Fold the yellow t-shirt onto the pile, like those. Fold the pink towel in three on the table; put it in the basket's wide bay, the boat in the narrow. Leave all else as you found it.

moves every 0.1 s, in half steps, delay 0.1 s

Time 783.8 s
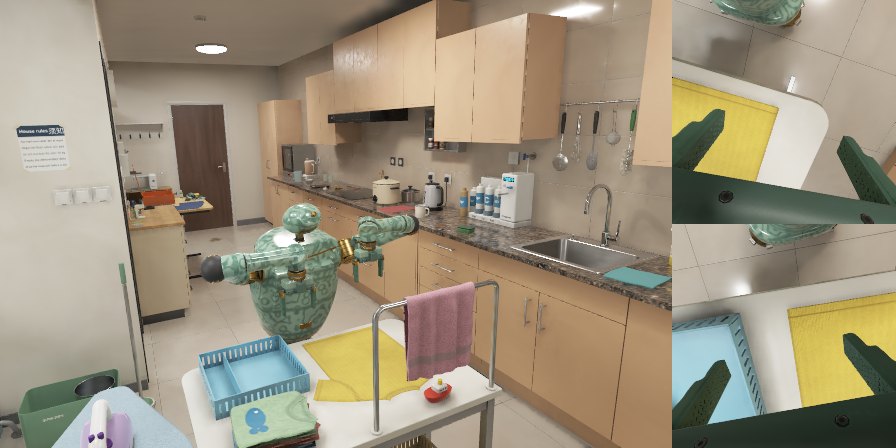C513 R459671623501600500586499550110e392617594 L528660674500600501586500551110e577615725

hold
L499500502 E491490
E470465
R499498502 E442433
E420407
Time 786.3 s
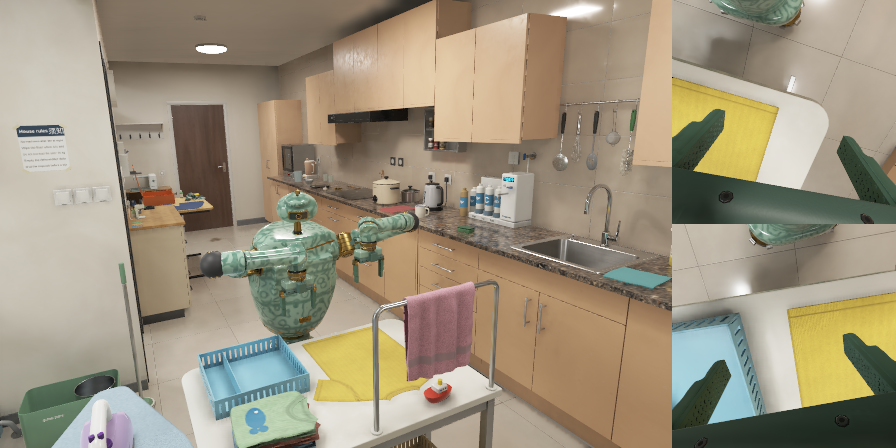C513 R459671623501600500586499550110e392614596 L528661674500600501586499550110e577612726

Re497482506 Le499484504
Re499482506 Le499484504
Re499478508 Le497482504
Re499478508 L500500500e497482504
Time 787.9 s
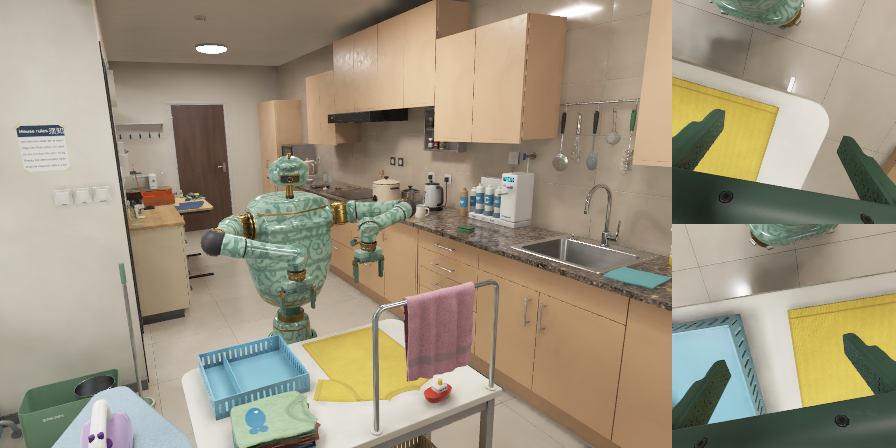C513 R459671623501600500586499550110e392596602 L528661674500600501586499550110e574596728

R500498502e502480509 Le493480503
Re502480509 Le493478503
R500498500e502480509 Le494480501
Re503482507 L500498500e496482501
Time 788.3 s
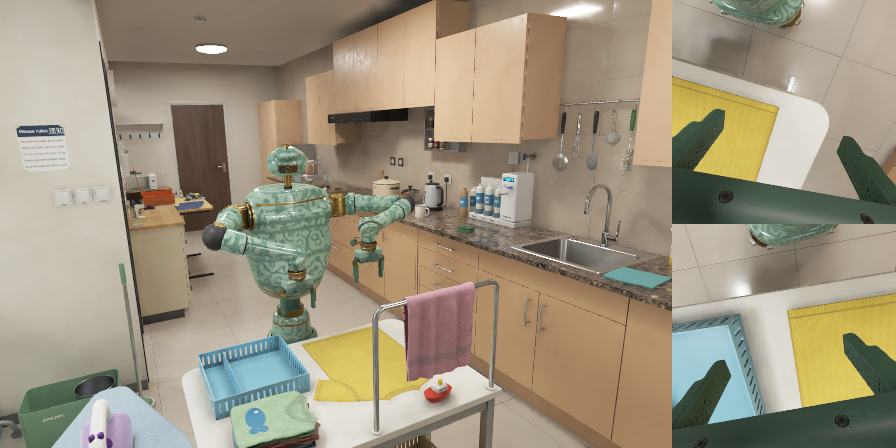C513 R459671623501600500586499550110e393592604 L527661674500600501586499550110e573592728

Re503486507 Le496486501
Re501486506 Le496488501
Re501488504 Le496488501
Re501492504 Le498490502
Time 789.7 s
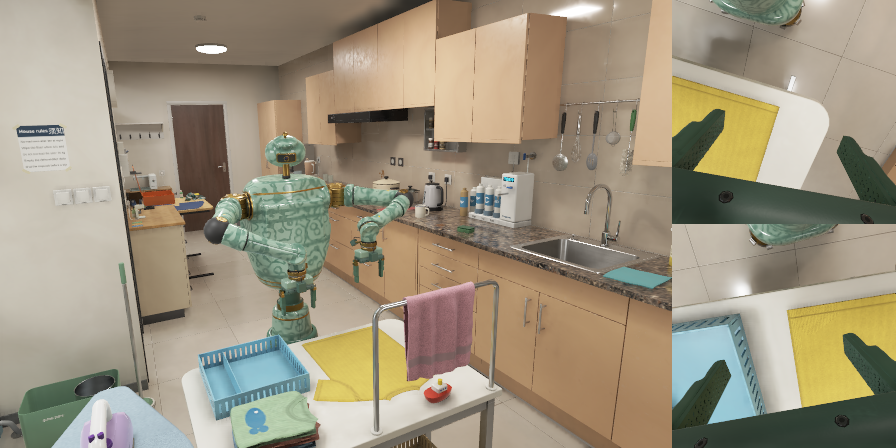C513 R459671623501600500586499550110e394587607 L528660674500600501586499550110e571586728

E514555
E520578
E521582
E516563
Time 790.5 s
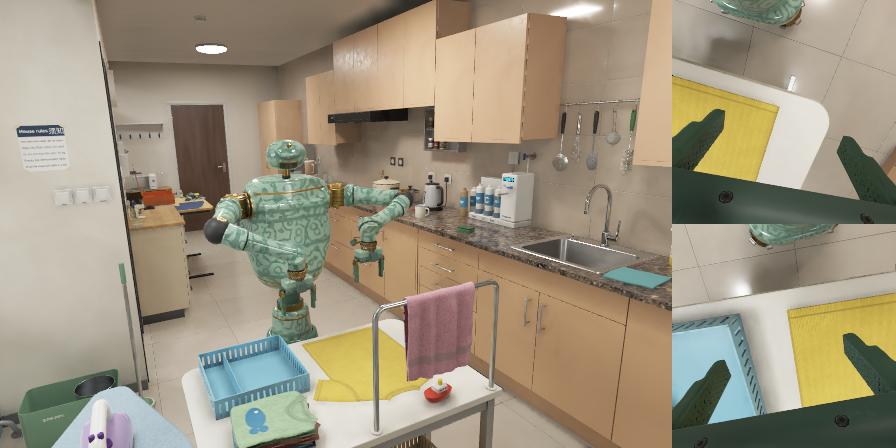C513 R459671623501600500586499550110e394587606 L528660674500600501586499550110e571586728

hold
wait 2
Re491518502
Re480546504
R500500500e472568509
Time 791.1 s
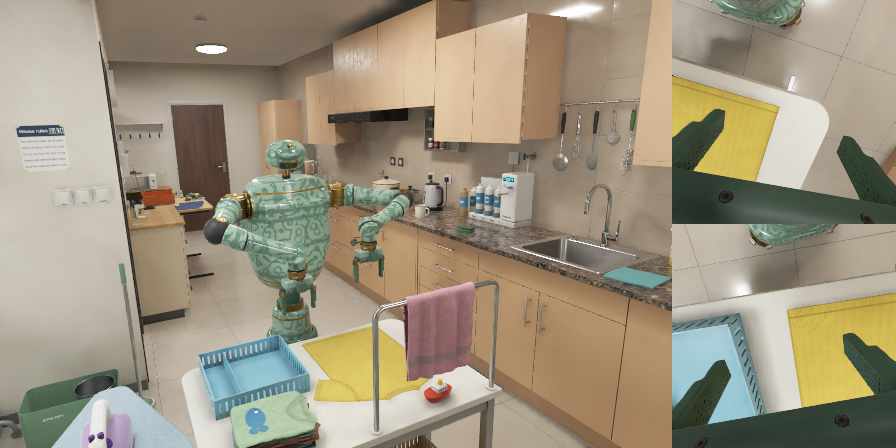C513 R459671623501600500586499550110e394588607 L528660674500600501586499550110e571586728

R500500500e473576513
Re478576518
Re481572522
Re486568525
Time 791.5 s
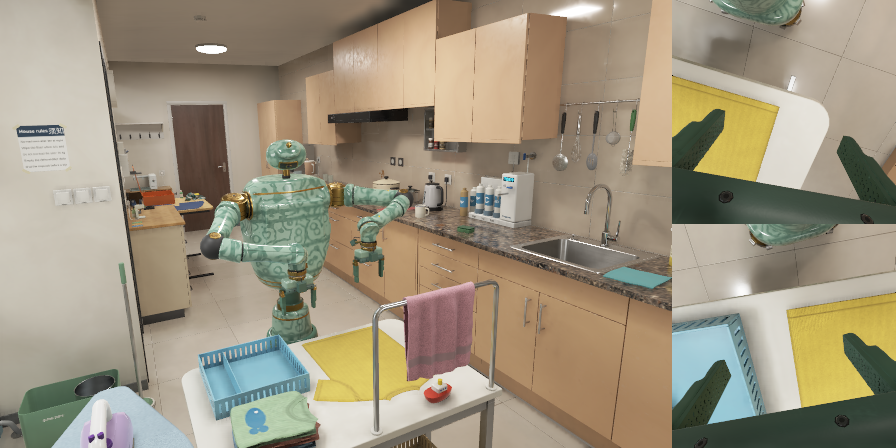C513 R459671623501600500586499550110e389603609 L528660674500600501586499550110e571586728

R501500502e491568529
Re495566532
Re497562532
R500500500e499544525
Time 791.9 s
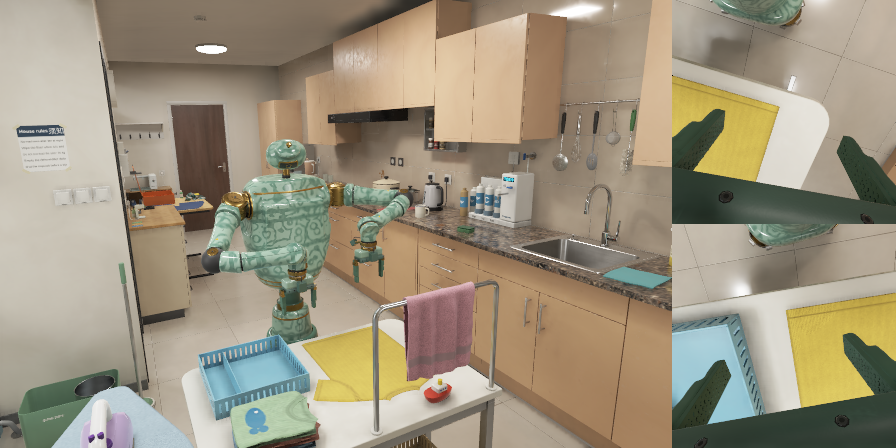C513 R459671623501600500587499550110e387618615 L528660674500600501586499550110e571586728

hold
hold
hold
R500498500501498498500 B501502498
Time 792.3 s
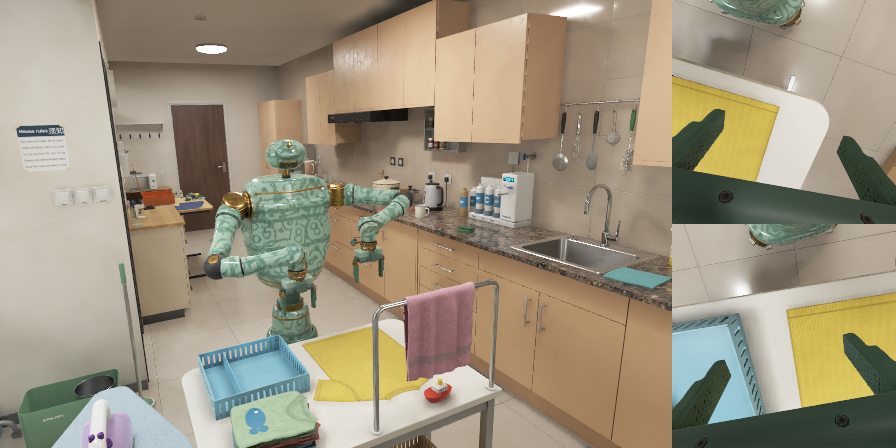C513 R459671623500600500587500550110e387623619 L528660674500600501586499550110e571586728

B504510489
R501500502500500500500 B508522477
R506500502 B512534465
B516544455
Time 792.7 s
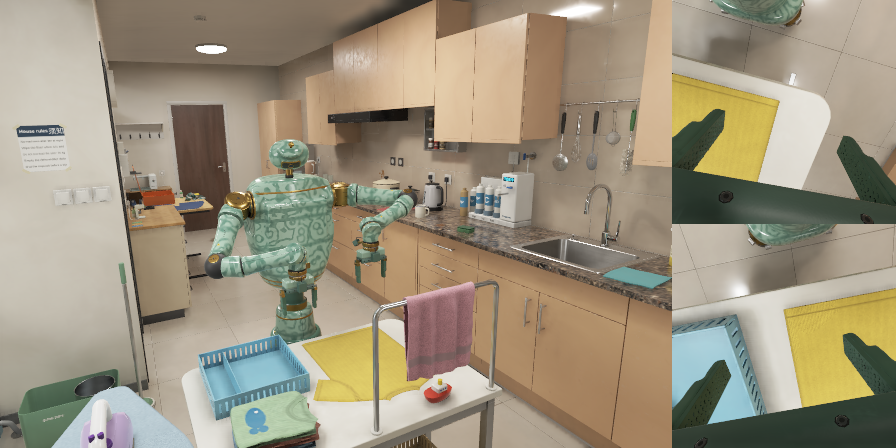C513 R460671624501600500589499546110e388623621 L531660671501600501589499546110e576586724

B520552447
B522557441
B523558439
B523558440
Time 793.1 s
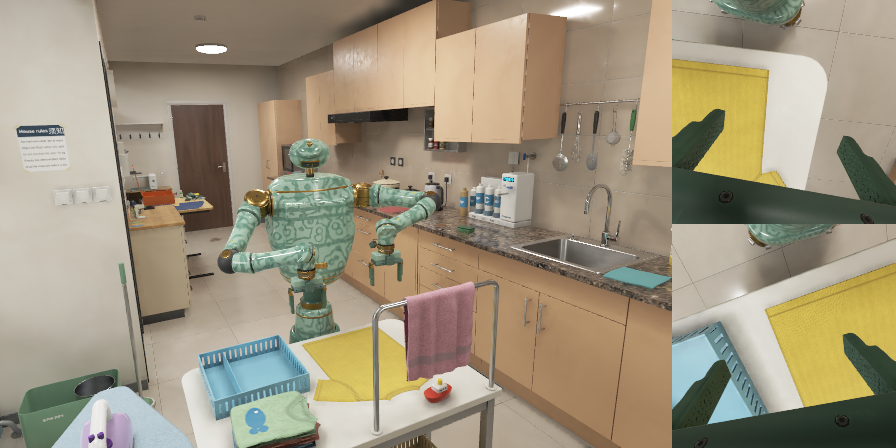C513 R468671624501600500595499531110e395623633 L546660660500600501595499531110e597586706

B521555444
B518548451
B515540459
B511530470
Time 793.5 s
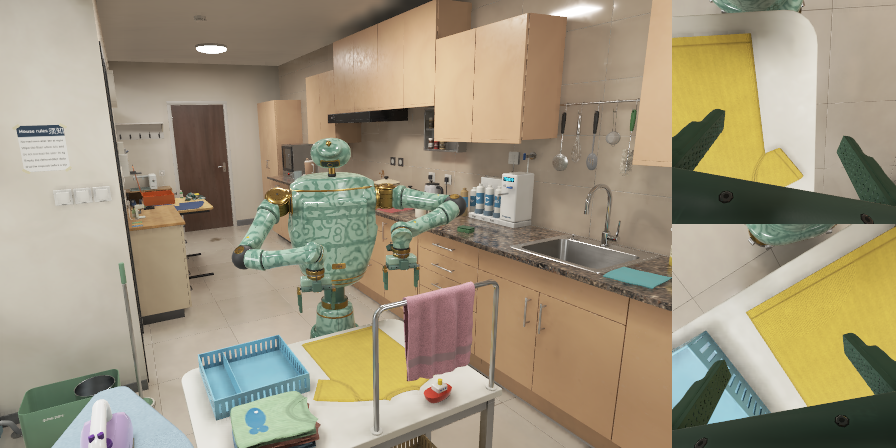C513 R476671623501600500599499516110e405623644 L558660646500600501599500516110e616586683

B506517483
hold
hold
hold
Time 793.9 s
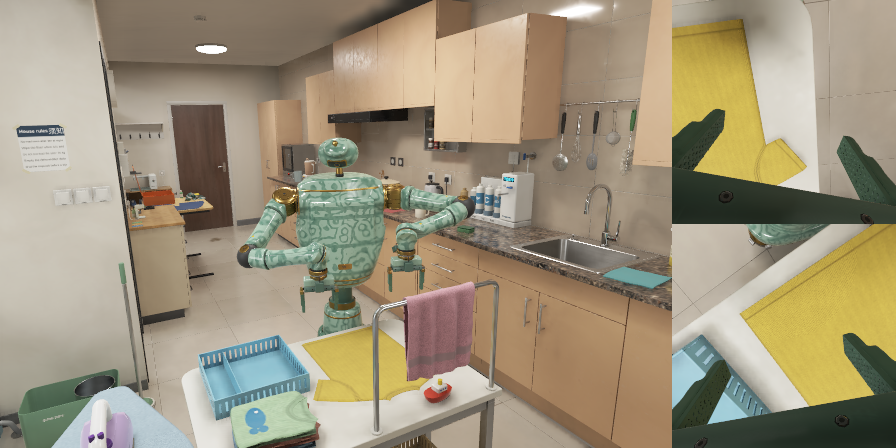C513 R478671623501600500599499512110e410623648 L561660642500600501599500511110e622586674

hold
hold
hold
hold
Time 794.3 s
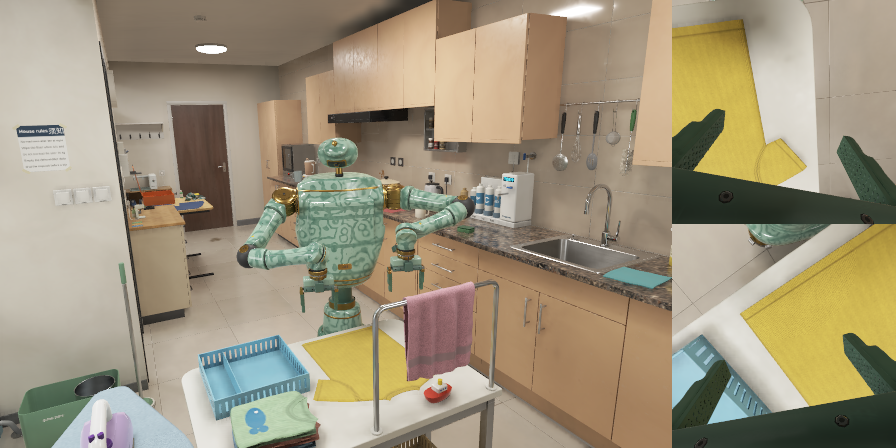C513 R478671623501600500599499512110e410623648 L561660642500600501599499511110e622586674

hold
hold
hold
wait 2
R500498500e499504494 Le502504500
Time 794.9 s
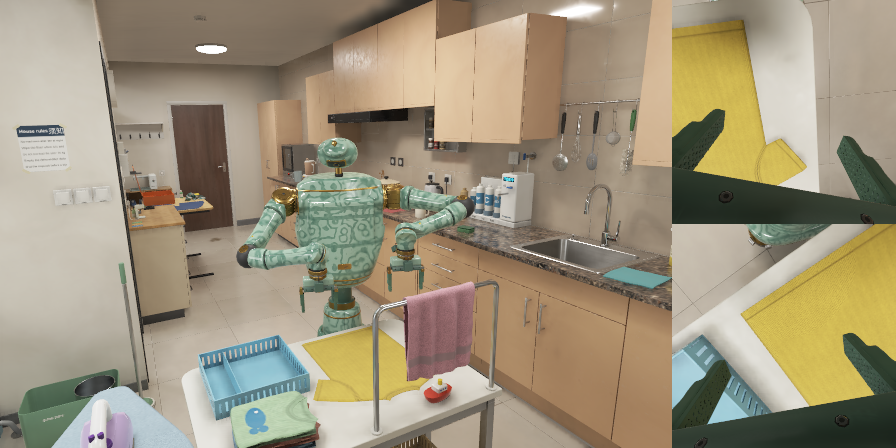C513 R478671623501600500599499512110e409623648 L561660642501600501599499511110e622586674

Re499508492 L500498500e504506500
Re497510490 Le504508500
Re499510490 L500496500e504508500
R498498502e499512488 Le504512500
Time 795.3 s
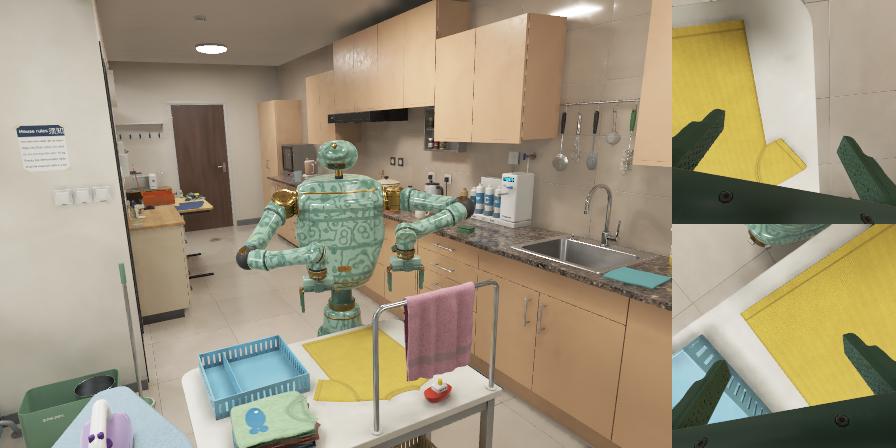C513 R478671623501600500599499512110e409625647 L561660642500600500599500511110e623587674

Re498514486 Le504512498
Re498516484 Le504514498
R500498500e500516482 L500498502e504514498
Re500518482 Le504516498
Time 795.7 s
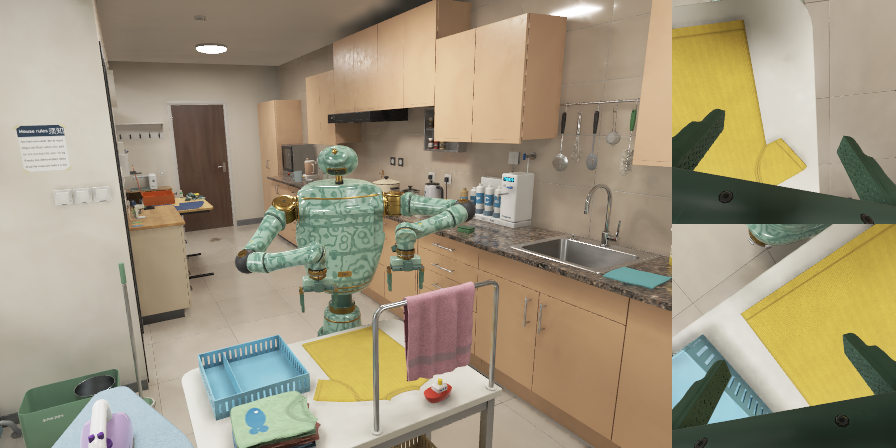C513 R478671623501600500599499512110e409628644 L561660642500600500599500511110e624590674

Re500520480 Le504518498
Re501520478 Le503518496
Re501520476 Le503520496
Re501520476 Le503520496
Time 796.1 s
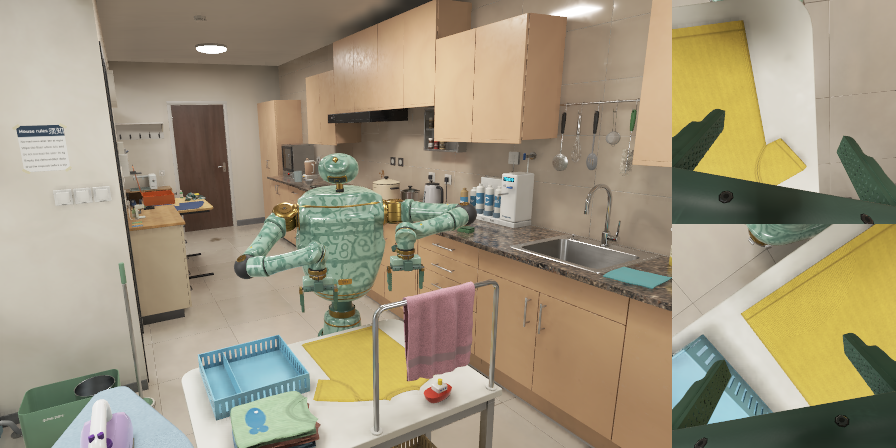C513 R478670623501600500599499512110e408632640 L561660642500600500599500512110e625594673

Re503520475 L498498502e503520496
Re503520475 Le503520496
Re503518475 Le503520496
Re503518475 Le503518496
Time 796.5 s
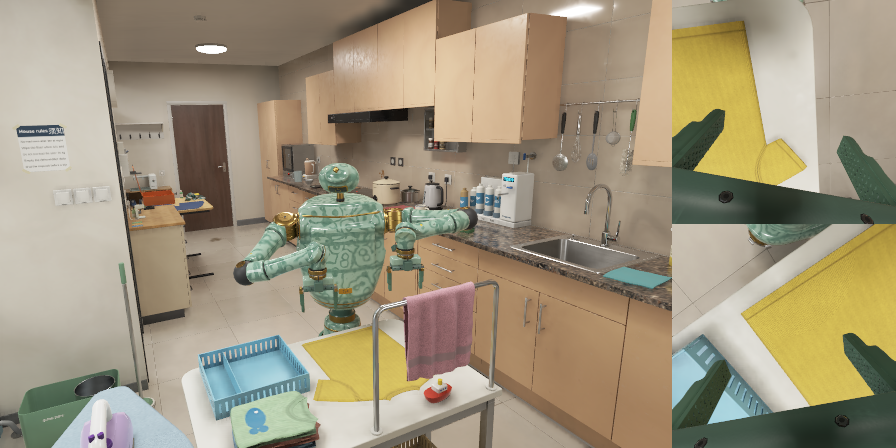C513 R478670623501600500599499512110e409636634 L561660642500600500599500512110e626598673

Re505518475 L500500502e503518496
Re505518475 Le501520496
Re505518475 Le501520494
Re507518475 Le501520494
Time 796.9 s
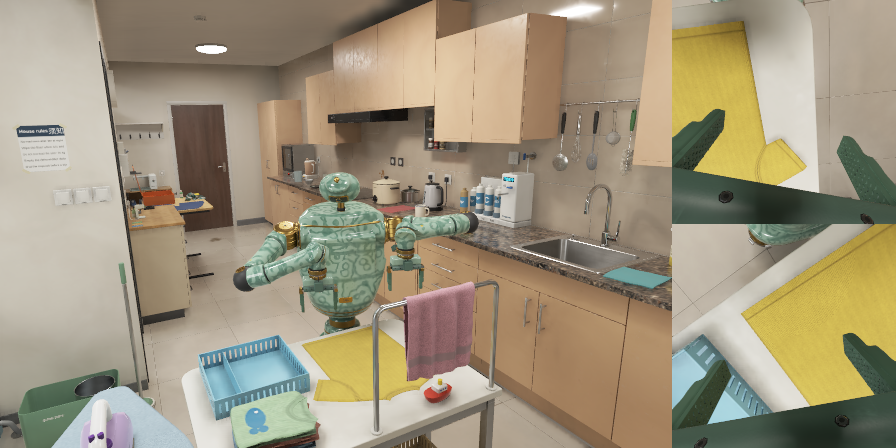C513 R478670623501600500599499512110e409640629 L561660642500600500599500512110e626602672

R500500500e507518475 Le501520494
Re507516475 Le501520494
Re507516475 L500500502e501520494
R498500500e507514477 Le500518496
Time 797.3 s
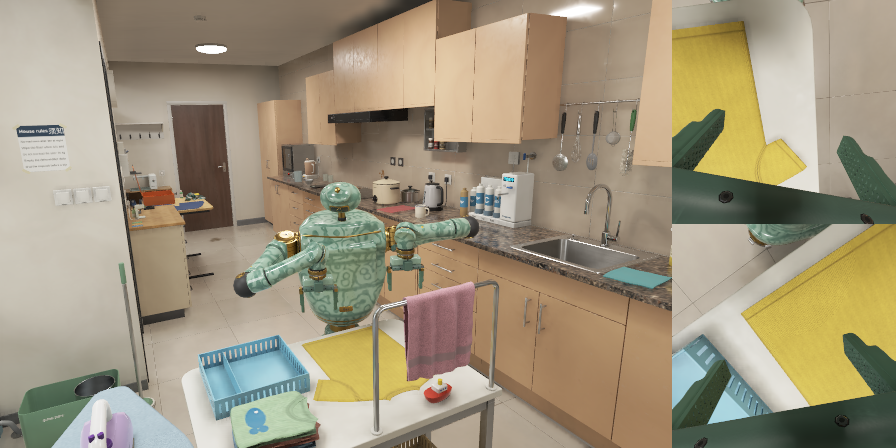C513 R478670623501600500599499512110e411644624 L561660642500600500599500512110e627607671

Re507514479 Le500516496
Re506510483 Le500514496
R500502502e506508485 L498502502e500512496
Re507508489 Le500510496
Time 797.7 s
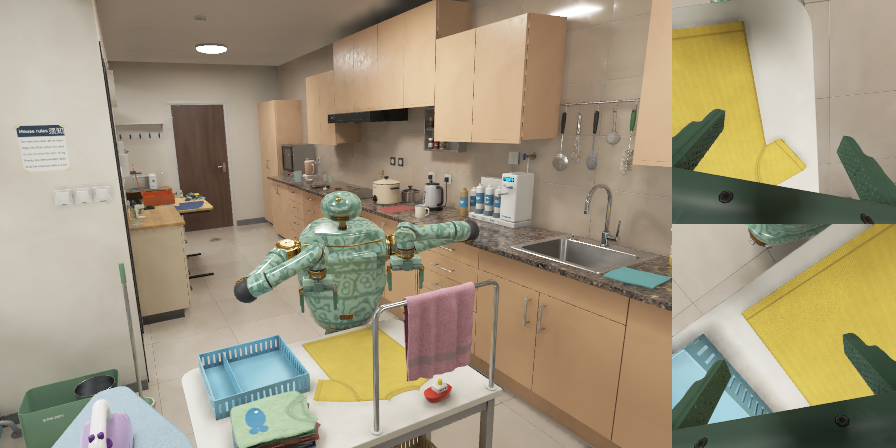C513 R478670623501600500599499512110e412647619 L561660642500600500599500512110e627610670

Re505508491 Le500510496
L500500500
R500502500e503504494 Le500506498
Re503504494
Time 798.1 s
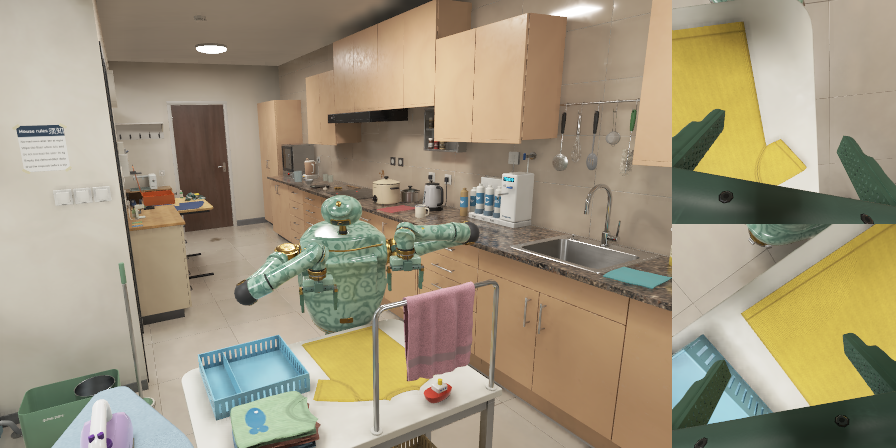C513 R478670623501600500599499512110e413648617 L561660642500600500599500512110e627612670

hold
hold
hold
hold
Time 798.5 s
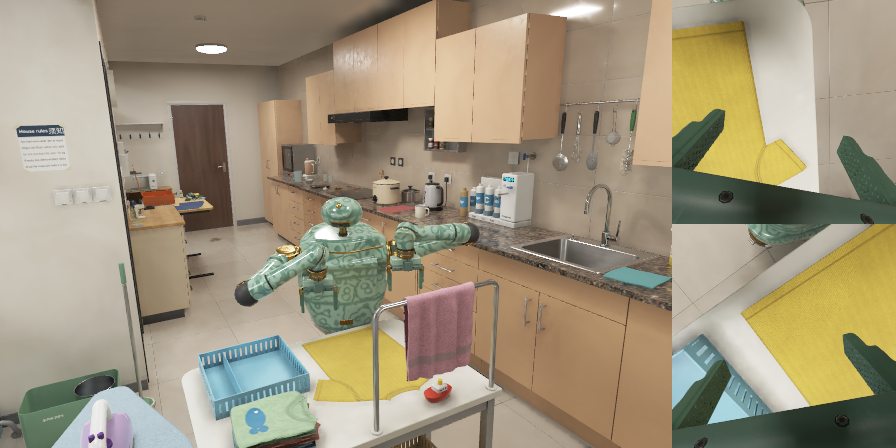C513 R478671623501600500599499512110e413649617 L561660642500600500599500512110e627613669

hold
R509504505498506502460 L503508494498504500460
R518510512498512502460 L507514489496506500460
R524514515498514500460e525504493 L510520483496508500460
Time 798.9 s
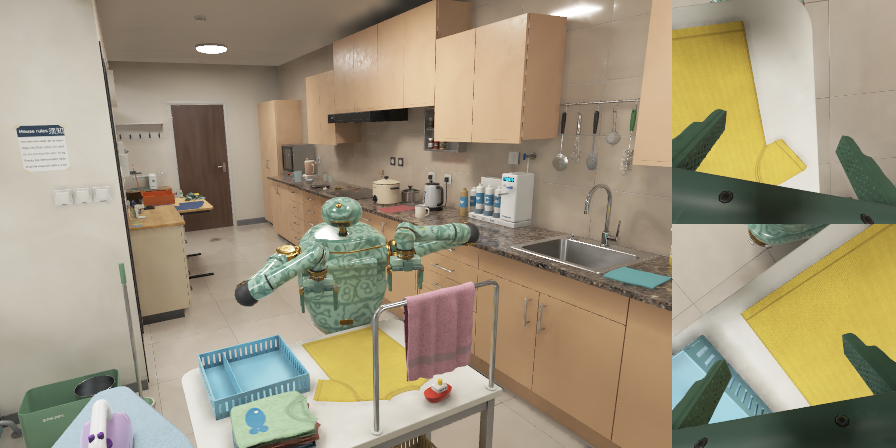C513 R478671623501600500599499510095e414649616 L561661642500600500599500511092e627613669

R528516517496518500475e527502493 L509522479494510501475
R530518518496522502500e535502492 L511524476494512501500
R537520522496522502500e541504489 L513526474492512503500
R541524523496524502500e545502488 L514530470490512503500
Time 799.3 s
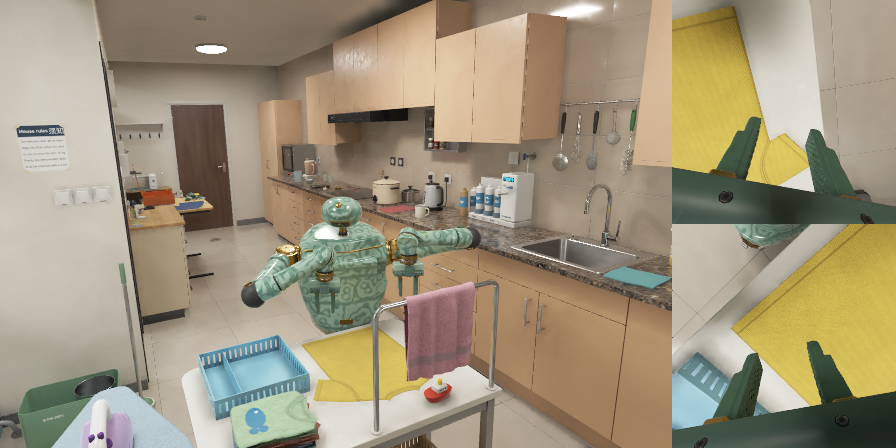C513 R484674627499600498600501497045e420649614 L563665637500600497600500503045e629618669

R543524525496526502500e549500490 L516532468490514501500
R545524525494528501500e553500491 L516534468490516501500
R548528528494530501500e558500493 L518536466490516503500
R550530528496532502500e562498494 L519538461488518503500
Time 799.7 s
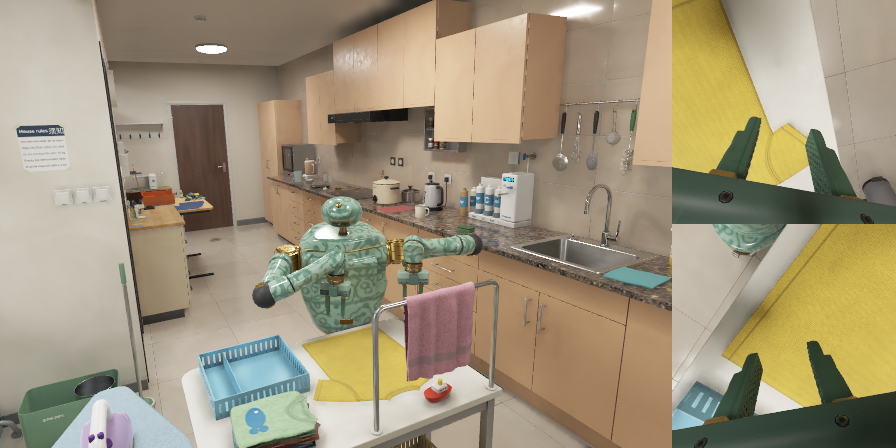C513 R494680632496600495597502478045e431649612 L566673630497600490600502493045e631625670

R550528528496534502500e564496498 L519538461488518501500
R552528530494534501500e567498502 L517538462488518501500
R552530532494534501500e569498506 L517538460488518503500
R552530530494532503500e567496508 L519540461488518503500
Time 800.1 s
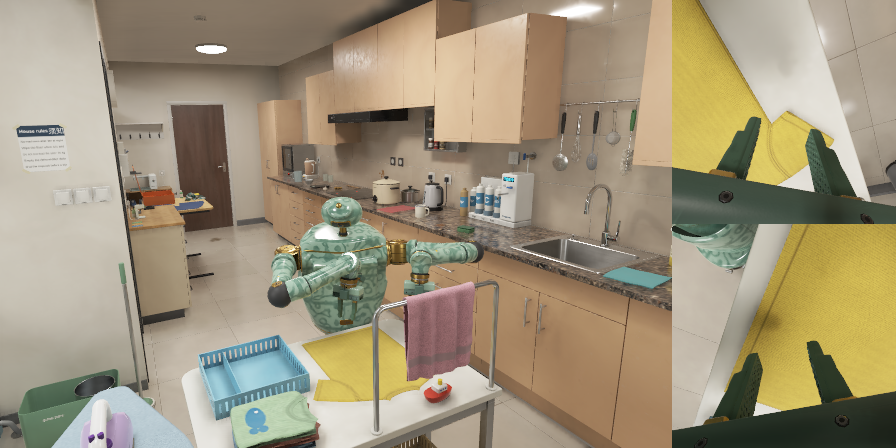C513 R505686638492599493589504454045e446648611 L570681622494598484598503479045e633633672

R552528530494532503500e566496510 L519540461488516501500
R552528528494532501500e564496514 L517536462488516501500
R550528528494532501500e560494515 L518536464488516503500
R548526526496530500500e557492517 L516534464488516503500
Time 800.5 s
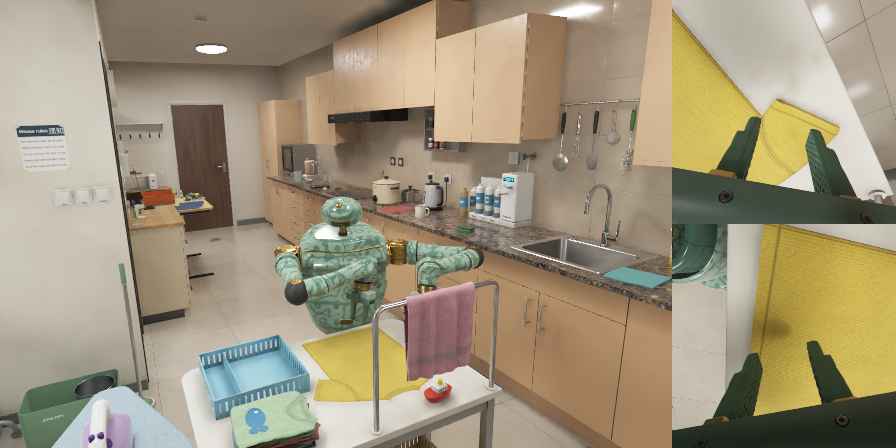C513 R516693644488599491575503434045e460647613 L574690614489597478594503467045e634639674

R546524527496528500500e553494518 L514532466488516501500
R541522523496526500500e549502520 L514530468490514501500
R537522522496524500500 L515528472490512503500
R533520520496520500500 L511524474492512503500
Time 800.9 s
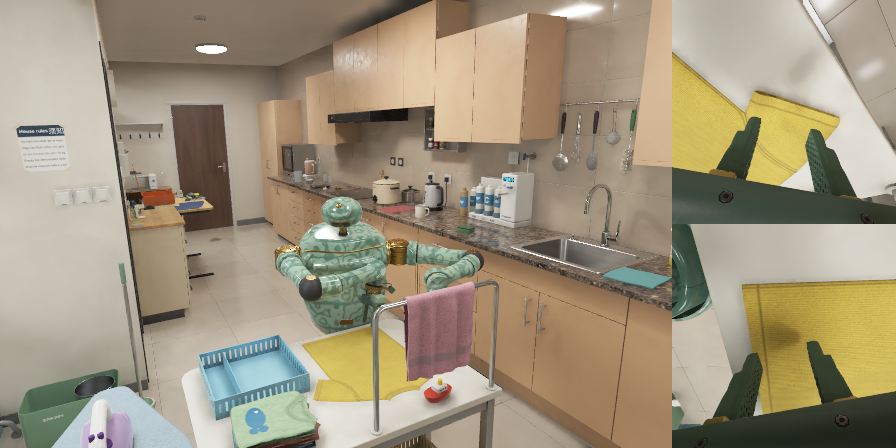C513 R526699649484598491559502419045e473646617 L578698606485595472590501456045e634644675

R530516518498518500500 L509520479492510501500
R526514515498516500500 L508518483494508501500
R520510512498514500500 L508514485494506501500
R511506507 L503508492
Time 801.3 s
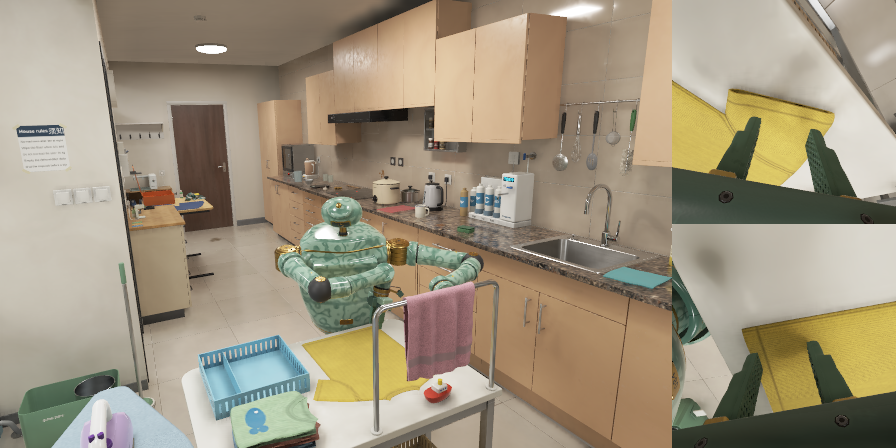C513 R533703653481598491547501412045e480649622 L580703601481593469586500449045e634646675

hold
hold
hold
hold
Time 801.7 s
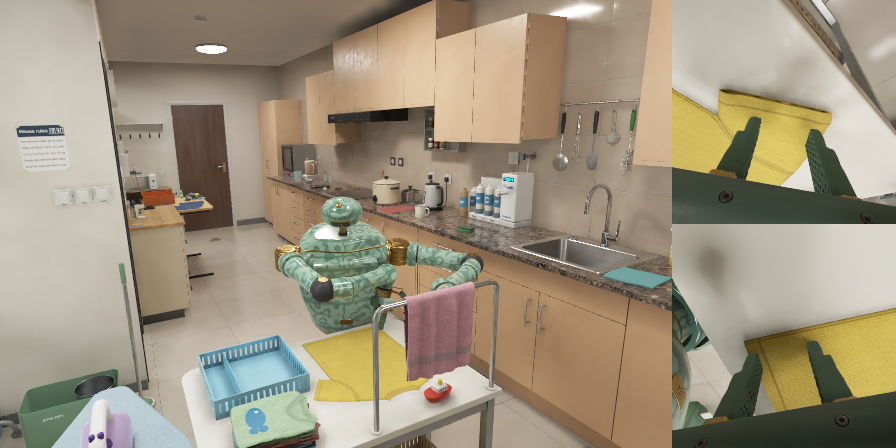C513 R534703653481598491544501410045e482650623 L581704600481593468585500447045e634647675

hold
hold
L500496502
hold
L498498500
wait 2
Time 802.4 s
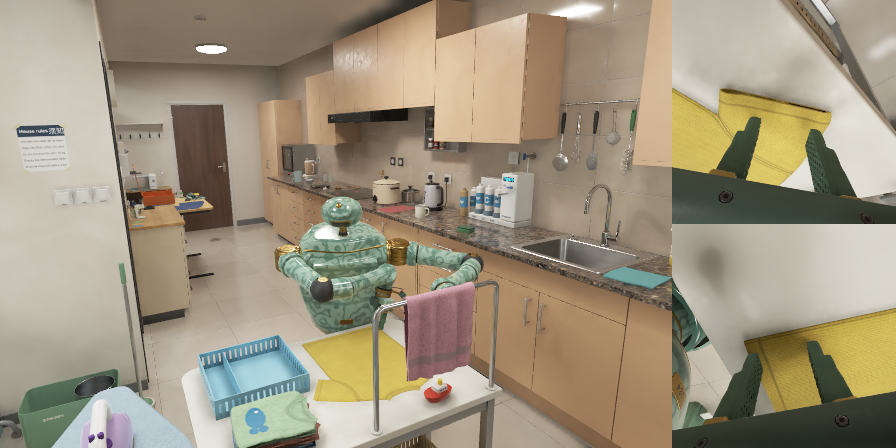C513 R534703654481598491544501410045e481650623 L581703600481593468585500447045e634647675

R500506502 L502504504
R500512502498500500500 L503510506
R500514500 L503512506
R500512500 L503510506
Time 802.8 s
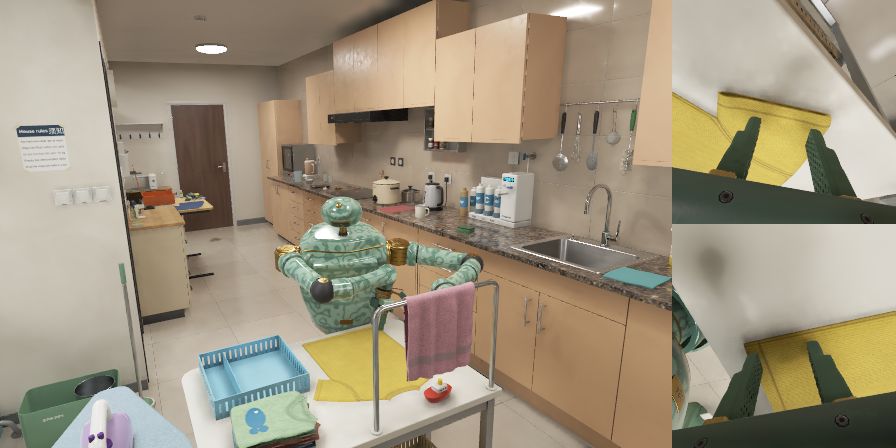C513 R534705654481598491544500410045e482651623 L581705601481593468585500447045e635647676

L500506504
R500502502 L500502502500502500500
hold
hold
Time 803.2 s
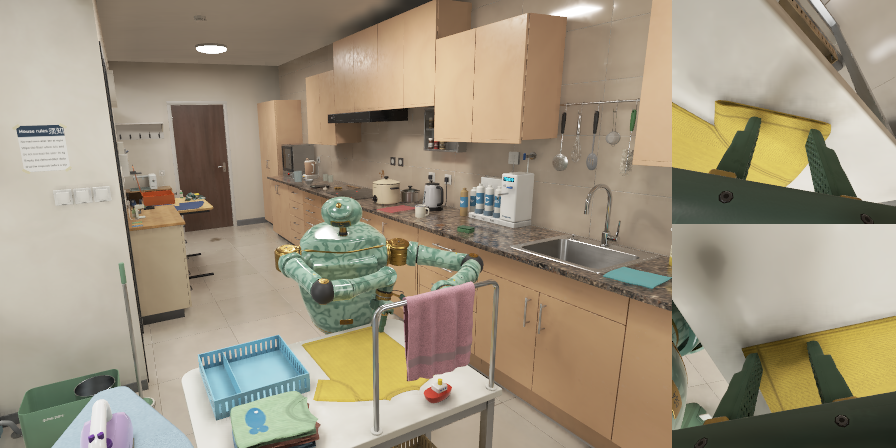C513 R534707654481598491544500410045e482652623 L581706601480593468585500447045e635648677

hold
R498502500 L498500500
L498502500
R498504500 L498504498
L500504498
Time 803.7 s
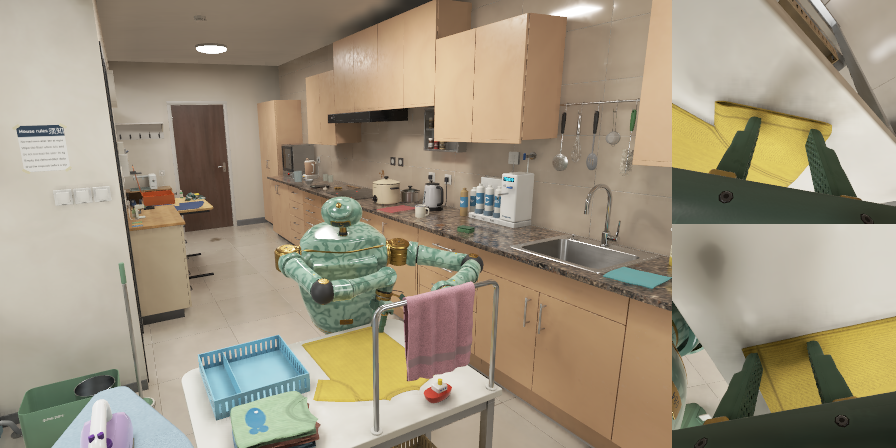C513 R534707654481598491544500410045e482652623 L581707601480593468585500447045e635648676

L500504500
L498502500
L498502500
hold
hold
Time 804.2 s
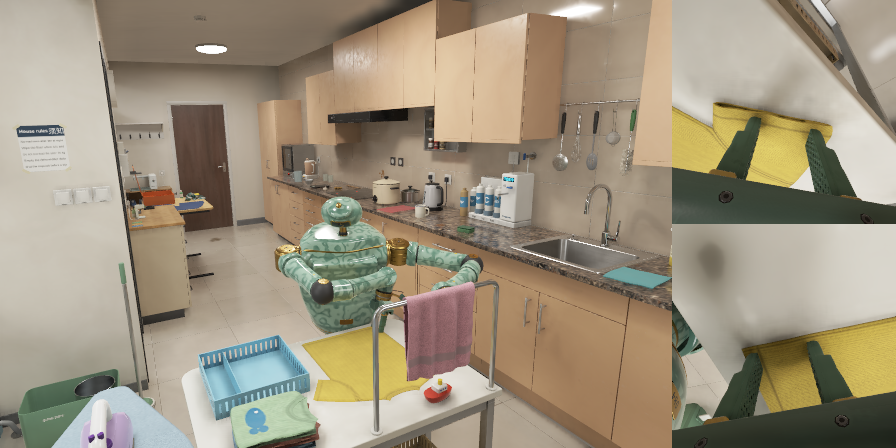C513 R534707654481598491544500410045e482652623 L581708601480593468585500447045e634648676

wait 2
L500502500
hold
R498504500500500500495 L498504500500500500495
R500504498
R501504496498500500495 L496504500502500500495
R501504496 L496504502
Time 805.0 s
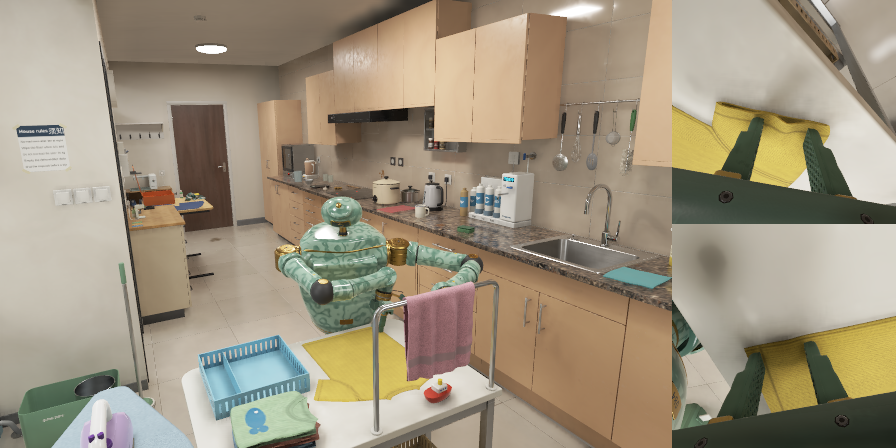C513 R534707654481598491544500410040e481652623 L581708601480593468585499447040e634649676

R501504494500500500495 L496504502500500502495
R501504494 L494504503
R501504494500500500496 L494504503500500500496
R503504494 L494504503
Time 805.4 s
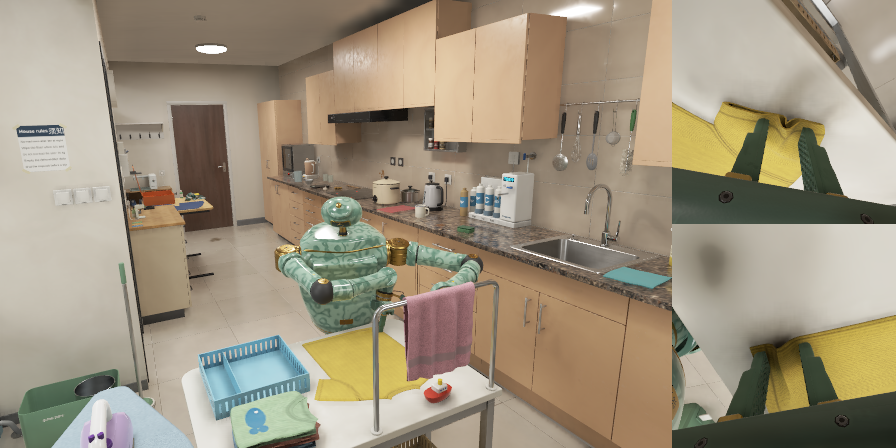C513 R535707653481598491544500410030e481652623 L580708601480593468585500447030e634649676

R503504494498500500495 L496504502502500500495
R501504494 L496506502
R501504494498500500495 L494506503500500500495
R501504494 L494504503
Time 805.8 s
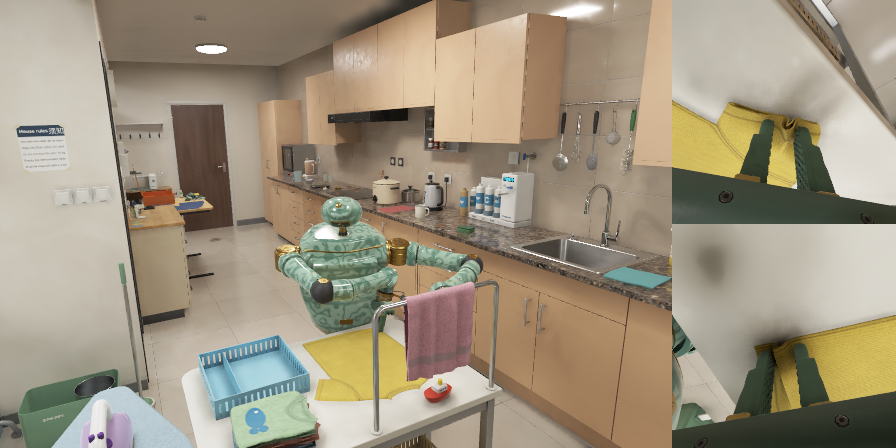C513 R535707652481598491544500410021e482651623 L580708601480593468585500447021e634649675

R503504494500500500495 L496504502500500500495
R503504494 L494506503
R501504494500500498494 L495506505502500500494
R503504494498500498494 L495504505502500502494
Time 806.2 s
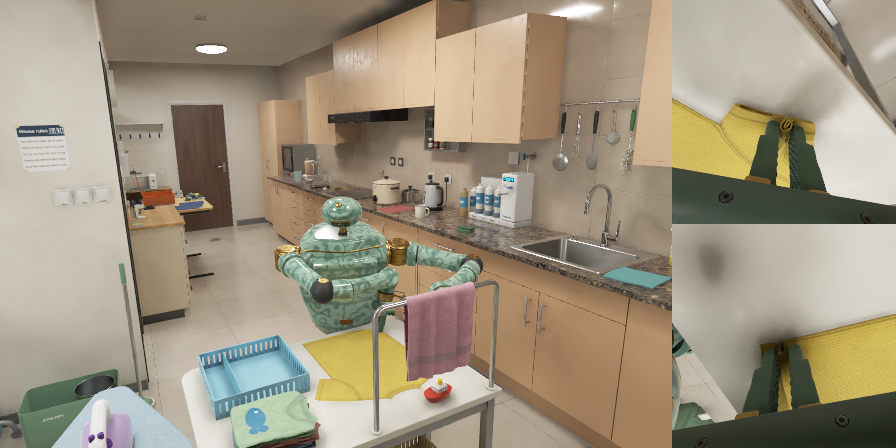C513 R536707651481598491544501410012e482651623 L579708602481593468585499447012e634649675

R503504492 L494506503
L496506502
hold
hold
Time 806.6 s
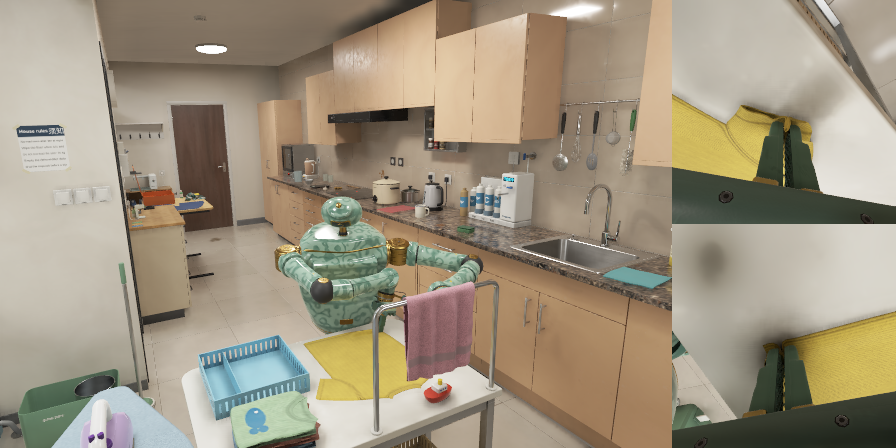C513 R536707650482598491544500410004e482651623 L578708602480593468585500447004e634649675

hold
L498504502
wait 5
R498500496502500498500 L494498499504504498500
R493496495503500494500 L490488497505510495500
R489492495503502492500 L483480494505512495500
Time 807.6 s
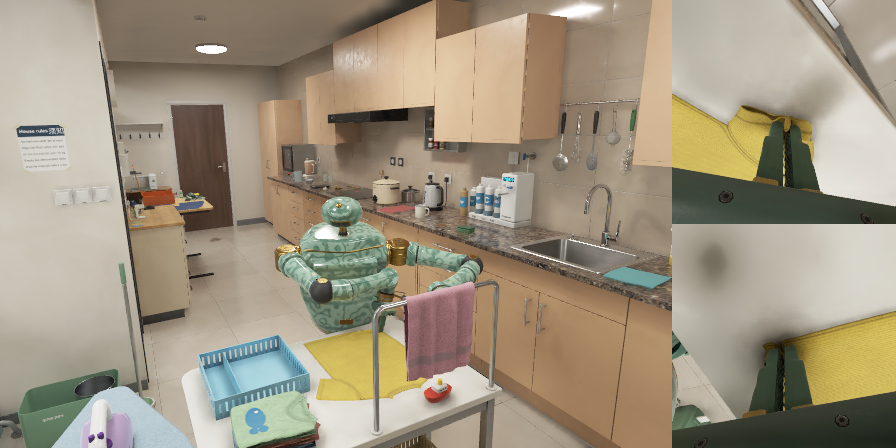C513 R536707649483598492544500410004e481651622 L577707602480593470584500446004e634649675

R490488497503502492500 L481474494507512493500
R490484497505500489500 L479472493509514493500
R487484496507500489500 L479470491509516493500
R485486496506500487500 L474470489509516491500
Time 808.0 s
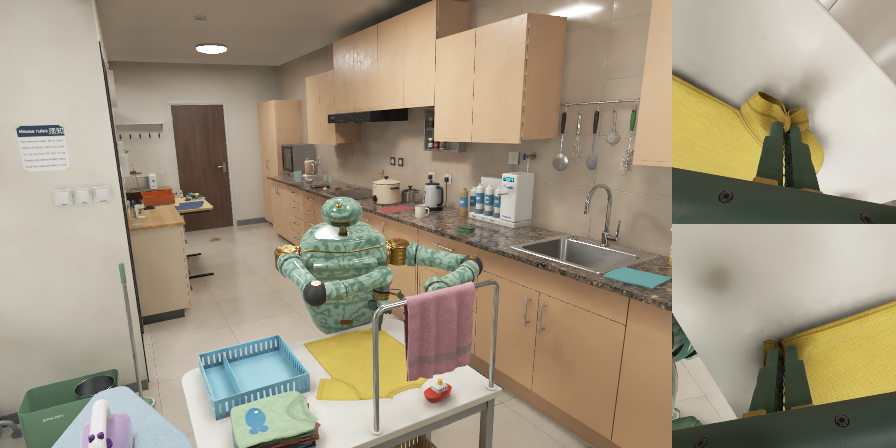C513 R534704648490599495544499410004e475652619 L573702601482596477578500438004e631647668

R485484496506500485500 L470468488509518491500
R483484494508500485500 L466468486511520491500
R483486492508500485500 L464468484513520488500
R483486492510500485500 L460466483512522486500
